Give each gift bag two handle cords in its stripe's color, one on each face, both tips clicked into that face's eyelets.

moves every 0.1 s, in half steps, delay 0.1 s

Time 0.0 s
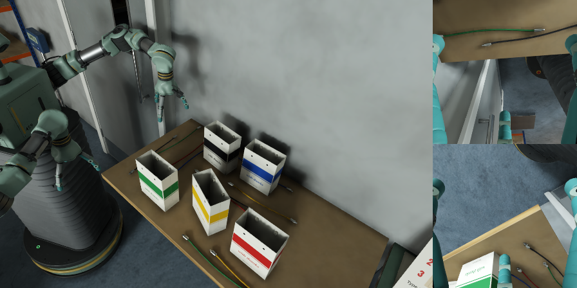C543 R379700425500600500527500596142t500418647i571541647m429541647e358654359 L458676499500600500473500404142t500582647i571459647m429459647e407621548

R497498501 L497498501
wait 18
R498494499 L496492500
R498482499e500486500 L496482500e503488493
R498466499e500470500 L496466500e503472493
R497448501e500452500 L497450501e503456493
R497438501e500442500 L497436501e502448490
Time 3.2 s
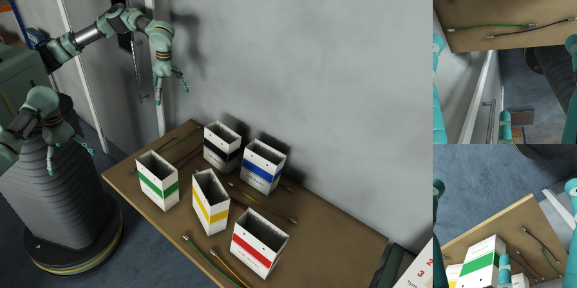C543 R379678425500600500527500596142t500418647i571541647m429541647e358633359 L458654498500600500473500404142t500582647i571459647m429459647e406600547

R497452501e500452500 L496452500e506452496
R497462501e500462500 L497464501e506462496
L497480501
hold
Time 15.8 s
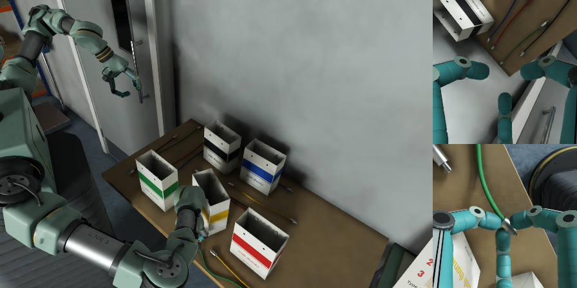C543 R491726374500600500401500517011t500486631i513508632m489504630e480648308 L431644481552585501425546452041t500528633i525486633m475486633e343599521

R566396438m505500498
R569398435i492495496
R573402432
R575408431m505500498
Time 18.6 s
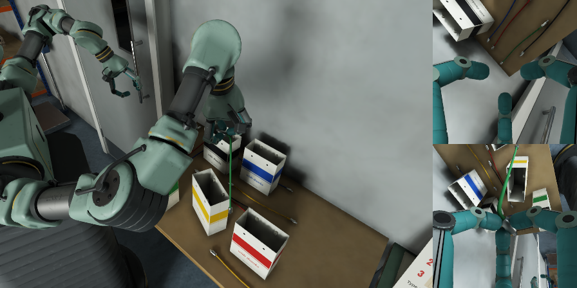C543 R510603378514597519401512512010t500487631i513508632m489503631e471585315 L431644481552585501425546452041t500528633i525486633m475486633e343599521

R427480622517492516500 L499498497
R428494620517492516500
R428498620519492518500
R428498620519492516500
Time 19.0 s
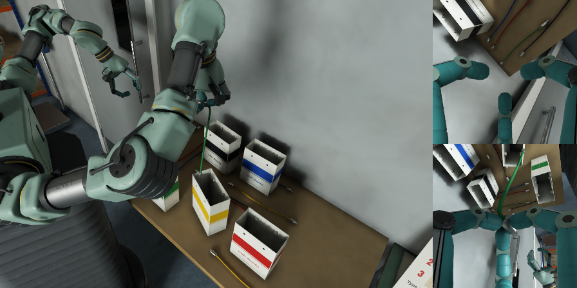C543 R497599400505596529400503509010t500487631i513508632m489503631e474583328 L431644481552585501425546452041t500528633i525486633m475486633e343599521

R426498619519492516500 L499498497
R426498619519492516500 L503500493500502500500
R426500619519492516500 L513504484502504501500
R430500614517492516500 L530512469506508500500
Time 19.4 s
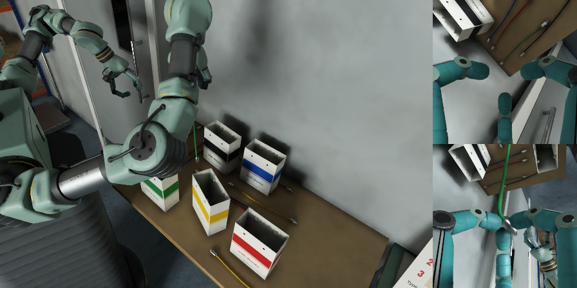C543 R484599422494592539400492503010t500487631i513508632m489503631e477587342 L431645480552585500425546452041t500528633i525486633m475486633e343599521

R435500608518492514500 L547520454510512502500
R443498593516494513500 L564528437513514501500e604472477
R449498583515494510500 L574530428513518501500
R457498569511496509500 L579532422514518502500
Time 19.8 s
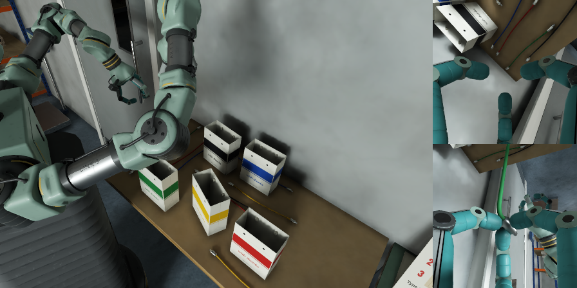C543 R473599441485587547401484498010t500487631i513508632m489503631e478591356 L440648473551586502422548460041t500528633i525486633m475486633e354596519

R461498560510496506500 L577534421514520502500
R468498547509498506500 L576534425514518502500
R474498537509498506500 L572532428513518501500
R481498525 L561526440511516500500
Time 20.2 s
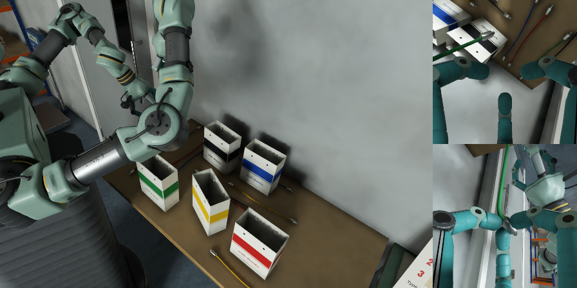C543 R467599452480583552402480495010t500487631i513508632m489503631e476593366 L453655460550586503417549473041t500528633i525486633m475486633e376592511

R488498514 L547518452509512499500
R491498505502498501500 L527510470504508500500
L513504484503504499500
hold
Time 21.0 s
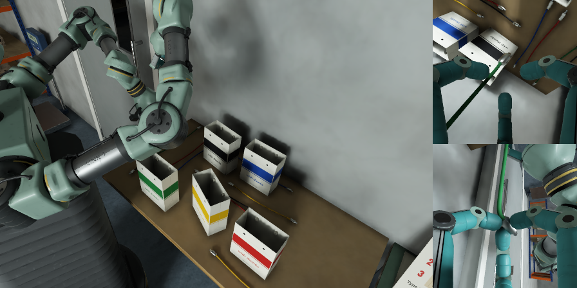C543 R465599455478582553403478493010t500487631i513508632m489503631e476595369 L462659453551586504416550482041t500528633i525486633m475486633e390592504

hold
hold
hold
R497498497
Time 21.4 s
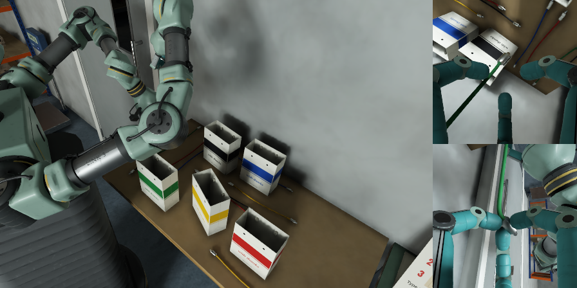C543 R465600455478582553403478493010t500487631i513508632m489503631e476595369 L462659453551586504416550482041t500528633i525486633m475486633e389592504

hold
hold
R497498497 L501502498
L505510498502500501500t500495500i496502500m504502500
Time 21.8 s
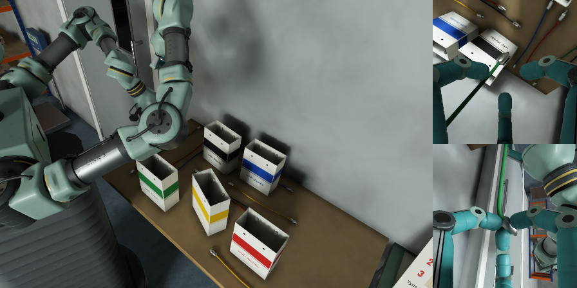C543 R465600455478582553403478493010t500487631i513508632m489503631e476595368 L462659453551586504416550482041t500528633i525486633m475486633e389592504

L514522497503498503500t500494500
L523532496i495502500m505502500
L527540496505496504500t500497500i495503500m505503500
L527540496t500498500i496503500m504503500
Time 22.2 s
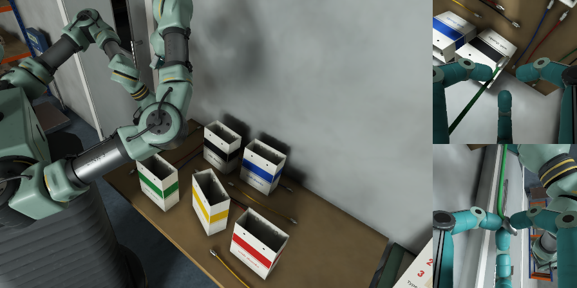C543 R465600455478582553403478493010t500487631i513508632m489503631e476595368 L465663452549587505415549482031t500523633i520488633m480488633e392594503

L523534496506498502500t500497500i496503500m504503500
L516524498t500497500i495503500m505503500
L510512497t500496500i495502500m505502500
Lt500496500i495502500m505502500
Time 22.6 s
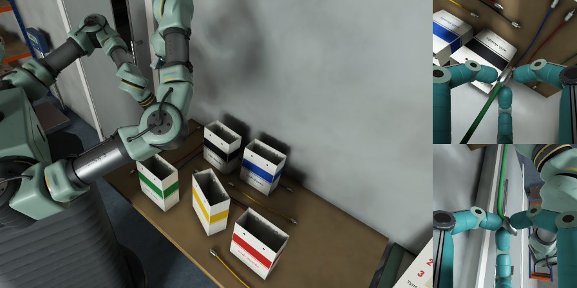C543 R465600455478582553403478493010t500487631i513508632m489503631e476595368 L469669452548587508414549482020t500519633i515492633m485492633e398597500

Lt500496500i495503500m505503500
Lt500496500i495503500m505503500
Lt500496500i500500499m500500499
Lt500498500
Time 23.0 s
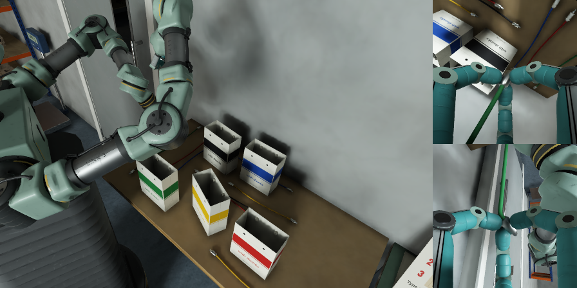C543 R465600455478582553403478493010t500487631i513508632m489503631e476595368 L469669452548587508414549482011t500515633i511494634m489494634e399597500

Lt500495496i489506492m511506492
Lt500489491i481511485m519511485
Lt500484486i476513478m524513478
Lt500484487i478511480m522512480
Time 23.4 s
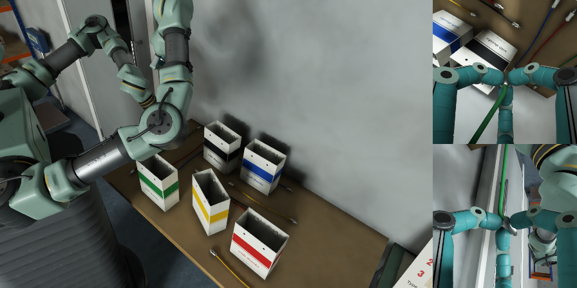C543 R465600455478582553403478493010t500487631i513508632m489503631e476595368 L469669452548587508414549482007t500513632i510496631m490495631e399597500

hold
Li478512480
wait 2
R500504494
R505516487501500498500 L496496499500498500500
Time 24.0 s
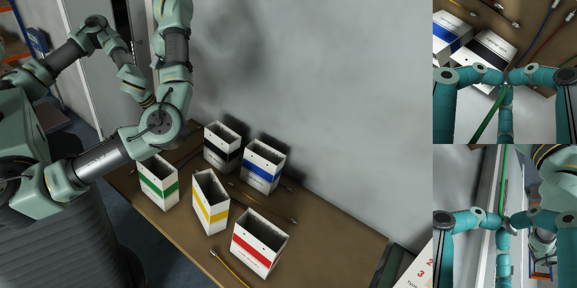C543 R465600455478582553403478493010t500487631i513508632m489503631e476595368 L469669452548587508414549482007t500512632i510495632m490496631e399597500

R515536474501498496500 L496492499496496499500
R526556461500498494500 L497484501490492498500
R539578447501496492500 L496472505477484497500
R547596437500496489500 L494460509464474498500
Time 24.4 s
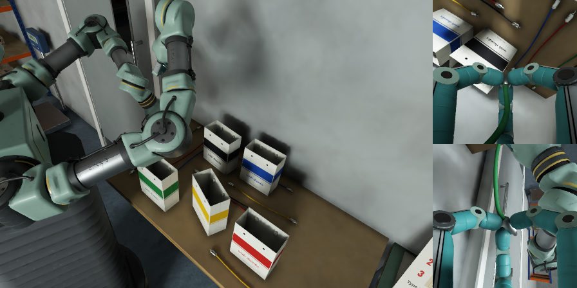C543 R468605452479582553402480492010t500487631i513508632m489503631e479599364 L469668452548587508415549479007t500512632i510495632m490496632e398598500

R550608430500494489500 L490442513447464498500t500483487i477513479m523512479
R552614428501494487500 L488428519435456500500
R550614430501492487500 L487416523423448504500
R546612434501492487500 L486408524416444510500
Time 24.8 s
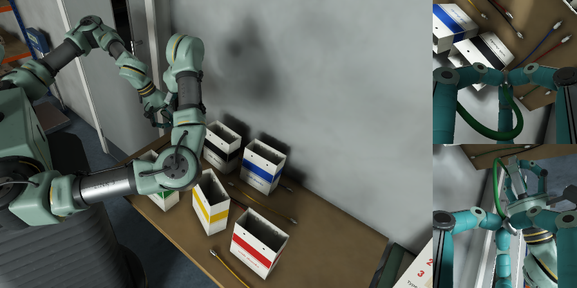C543 R477623440483583553402486489010t500487631i513508632m489503631e486613350 L468660454549587493422540451007t500512632i510495632m490496632e390601508

R533604451500490483500e509576441 L486404524412442514500t500483486i476513478m524512478
R516594472501488477500 L486404524410442520500
R489580506500484468500 L486404524410446524500
R467568534499480459500 L485404526411448529500
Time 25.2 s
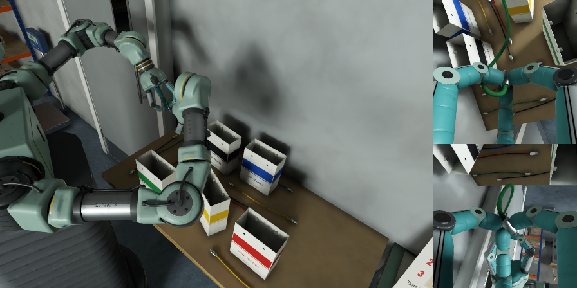C543 R484642431488584553401496484010t500487631i513508632m489503631e488626338 L466644458550580466444500417007t500512633i510495632m491496632e379608516

R441556567498474452500 L485404526410452535500
R422552587496470445500 L485406526411456540500
R410550602494468439500 L486406524411460544500
R405550606493468437500 L487410523412464547500
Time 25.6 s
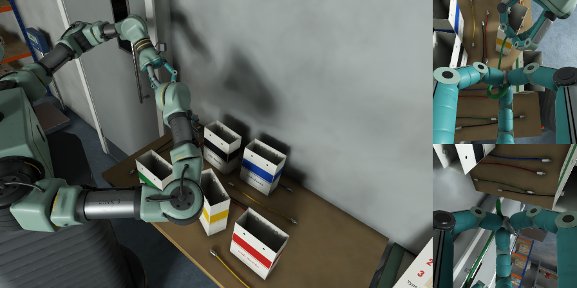C543 R476653440503586552407522470010t500487631i513508632m489503631e488628346 L464627461549565442476446419007t500512633i510495632m491496632e373613520

R409548603490468438500 L488416519421470546500
R413546599489468442500 L490426515431476543500e499510502
R423540585489472448500 L491438511445484534500e500502500
R435534571489478457500m506500497 L493452506457488526500
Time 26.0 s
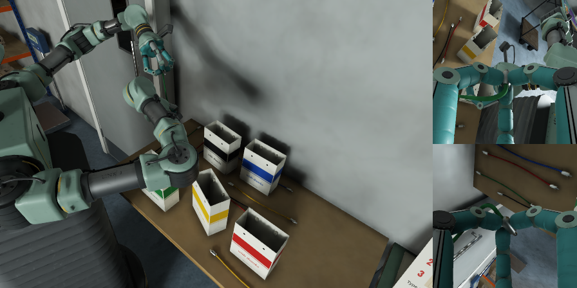C543 R462662459525583550428550452010t500487631i513508632m489503631e483622370 L462613465547545424509412453007t500512633i510495632m491496632e371616521

R452524550494484467500t500500499i496497497m502502499e456474582 L496468500474494517500
R467516534494490478500t500492501i504501499m494506501e464470559 L497480497485496511500
R483508517496494488500t500488502i509504500m489509502e479476530
R491502505t500488502i510505500m489509502
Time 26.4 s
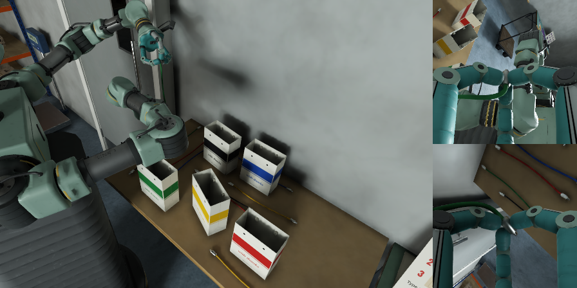C543 R452668470538579549447561441013t500485631i513508632m488505631e474617386 L461606467546535418523406473007t500512633i510495633m491496632e371615521

R496500499t500493501i507504501
Rm497502500
L499498497
hold
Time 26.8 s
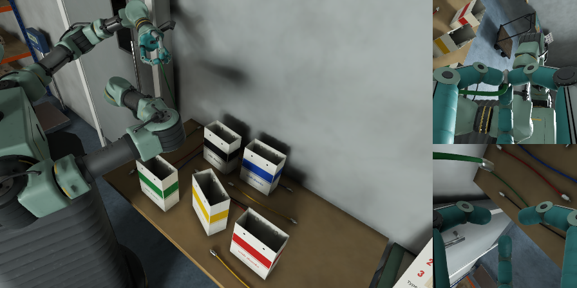C543 R452668471539579548449562440036t500474633i522513633m478513633e473615388 L461606466546534418524406474007t500512633i510495633m491496632e371615521

hold
Rt500501500
hold
L499498493
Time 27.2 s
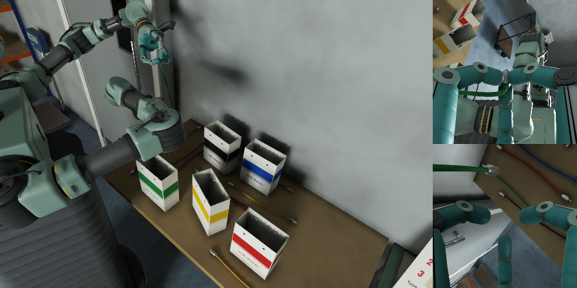C543 R451668471539579548449562440036t500474633i523513633m478513632e473615388 L461606467546534418524406474007t500512633i510495633m491496632e371616521

R501496496 L499498491
hold
hold
hold
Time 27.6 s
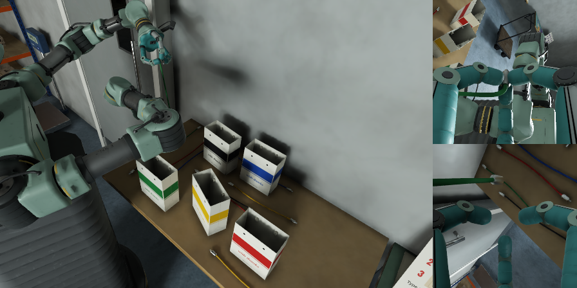C543 R452668471539579548449562440036t500474633i523513633m478513632e473615388 L461606466546534418524406474007t500512633i510495633m491496632e371616521

hold
R493488491
R488476482
R486464466498496499500
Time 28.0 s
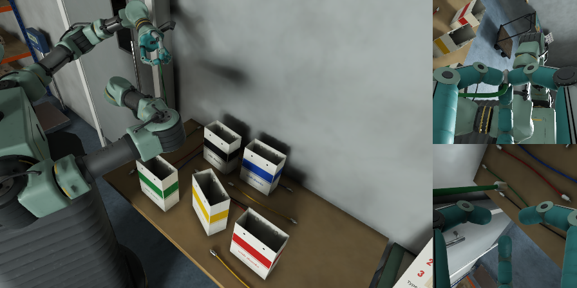C543 R452668471539579548449562440036t500474633i523513633m478513632e473615388 L461606466546534418524406474007t500512633i510495633m491496632e371616521

R489462452494492498500
R502474430484484498500 L498496495
R519490411475476498500
R536504389466466499500
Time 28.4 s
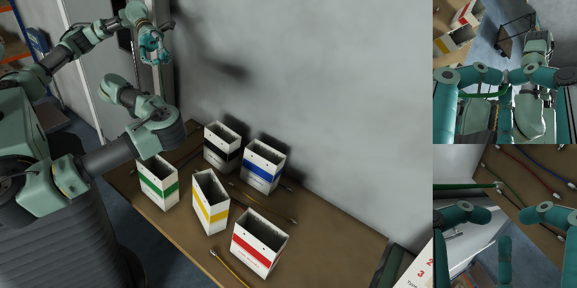C543 R450663464538580547452560436036t500474633i523513633m478513632e474609384 L461606466546534418524406474007t500512633i510496633m491496632e371616521

R543512377461458500500t500496500i503502500m496502500
R542514379460450497500t500491504i511506508m489506508
R535516396459442494500t500485511i517510514m482510514
R522512425461434491500t500474513i521512512m478513512
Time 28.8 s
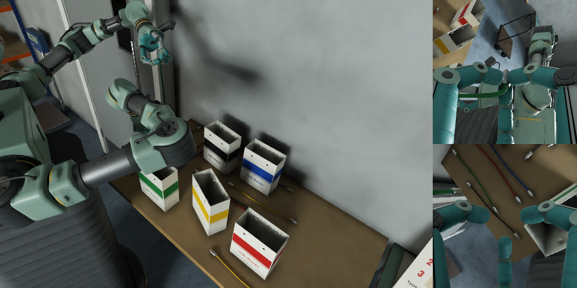C543 R456665444529588537470545416044t500470634i526515635m474515634e481606366 L461606466546534418524406474007t500512633i510496633m491496632e371616521

R511510451464426488500t500475508i523513506m477513506
R502508473467420487500t500474503i520512501m480512501
R500508485469416485500i514508500m487508500
R497508490471414486500
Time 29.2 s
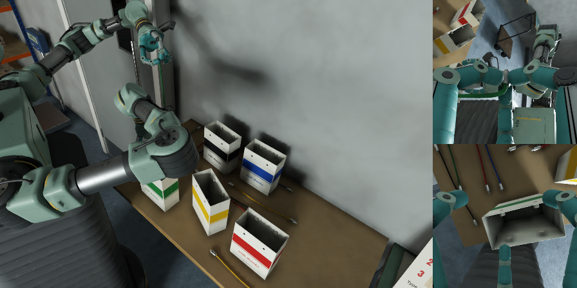C543 R459667433521594527511525404105t500440647i553530647m447531647e482603358 L461606466546534418524406474007t500512633i510496633m491496632e371616521

R497508490473412487500
R496508490474410490500
R496508488476410490500
R496508488478410491500
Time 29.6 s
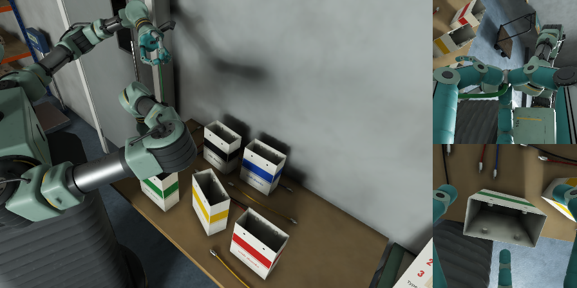C543 R459669432516597520560507420121t500432647i559534647m441535647e481599358 L461606466546534418524406474007t500512633i510496633m491496632e371616521

R496508490477410493500
R496508490478410496500
R497508490480410496500
R498508488482408497500
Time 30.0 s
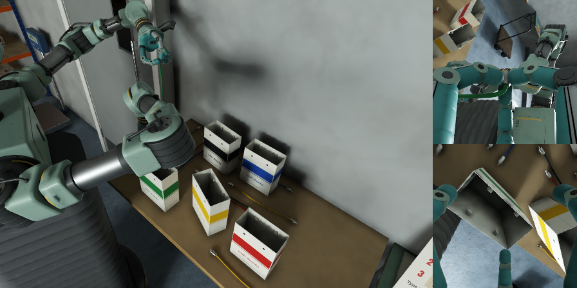C543 R458671430511598514592495462121t500432647i560534647m441535647e479597360 L461606466546534418524406474007t500512633i510496633m491496632e371616521

R498508488481408499500
R496508490483408500500
R496508490484408502500
R496508490488410504500
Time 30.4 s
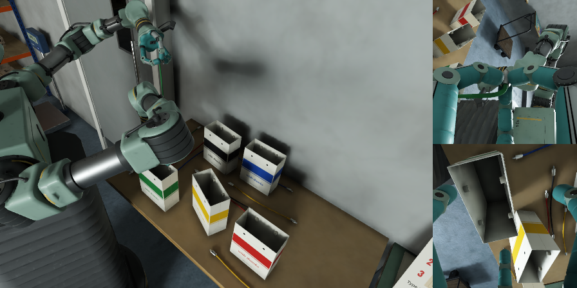C543 R458673429506600507598493516121t500432647i560534647m441535647e479596361 L461606466546534418524406474007t500512633i510496633m491496632e371616521

R496508490487414506500
R497506490490428504500
R497504492492444503500
R498500495497466503500
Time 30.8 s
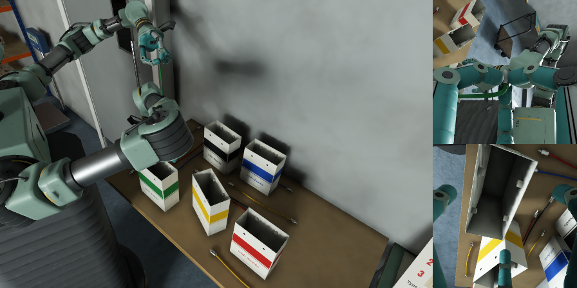C543 R457675428501600501578498563121t500432647i560534647m441535647e478596363 L461606466546534418524406474007t500512633i510496633m491496632e371616521

R498500495499482502500
hold
Li475513476m523513477
hold
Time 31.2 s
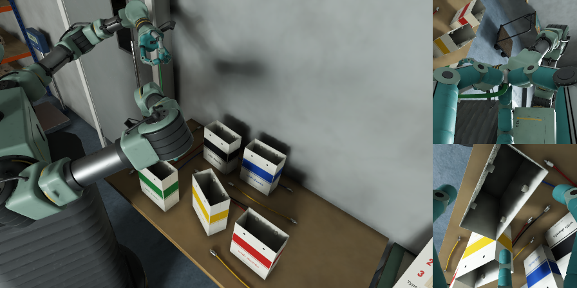C543 R457675427500600500567500574121t500432647i560534647m441535647e478596363 L461606466546534418524406474007t500512633i510496633m491496632e371616521

hold
R501504498
R503512497
R505526498
